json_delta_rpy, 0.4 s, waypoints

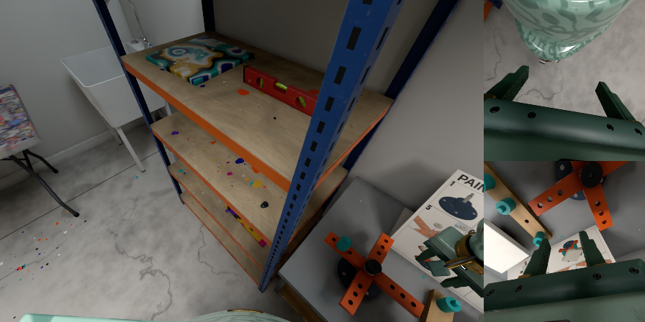R 252 -431 975, 6 -11 -99, 87 49 0, 48. L 43 249 544, -9 -24 -97, -95 32 1, 110. Base. Camera 110 4 1492, 66 3 -75, 5 -100 0

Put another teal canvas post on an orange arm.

{"right": {"position": {"x": -44.6, "y": -81.6, "z": -34.3}, "rotation": {"roll": -4.2, "pitch": -1.7, "yaw": 2.2}, "grip": 0.41}, "left": {"position": {"x": -0.1, "y": 0.4, "z": -0.1}}}
